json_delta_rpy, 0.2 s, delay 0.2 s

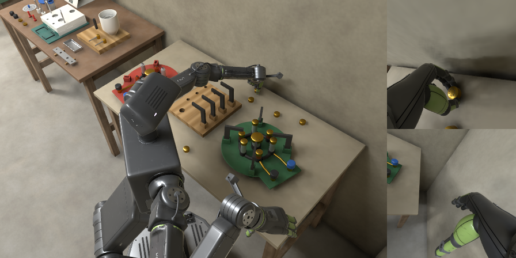R 298 -360 1154, 1 0 -100, 100 -1 1, 96, tips 15 -12 123, 21 106 124, 4 106 125, -13 107 122, -28 104 102. L 618 505 836, 1 0 -100, -29 -96 0, 22, tips 15 -28 124, 24 -65 125, 7 -65 125, -10 -40 61, -21 -40 55. Base. Camera 44 -722 2082, 11 64 -76, 97 -24 -6

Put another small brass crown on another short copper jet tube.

{"left": {"position": {"x": -0.3, "y": -0.8, "z": 31.8}, "grip": 0.08, "ring": {"ring_x": 0.1, "ring_y": -0.9, "ring_z": -1.7}, "little": {"little_x": -0.1, "little_y": 0.0, "little_z": -1.2}}}
